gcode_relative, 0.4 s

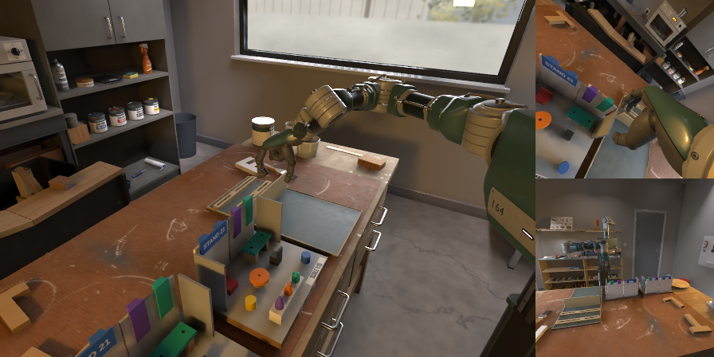R 502 -278 259, 2 -1 -100, 89 -45 2, 50, tips 15 14 124, 24 79 125, 6 79 125, -10 41 66, -21 39 59. Base. Camera 535 458 656, -2 -87 -49, -100 0 2

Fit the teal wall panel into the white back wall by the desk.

G91 G1 X-15.3 Y3.3 Z7.1 A0.2 B-0.1 C0.0 S50.1
